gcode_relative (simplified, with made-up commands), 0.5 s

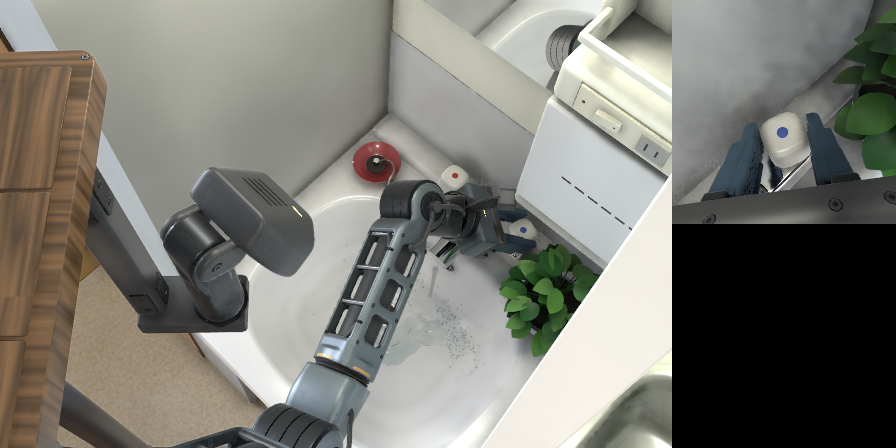R 795 476 824, 76 12 -64, 16 -99 0, 42. Camera 551 -43 1930, -3 44 -90, 100 -1 -3

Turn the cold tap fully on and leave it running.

G91 G1 X0.5 Y-1.0 Z0.5 A0.3 B-0.1 C8.5 S54.7
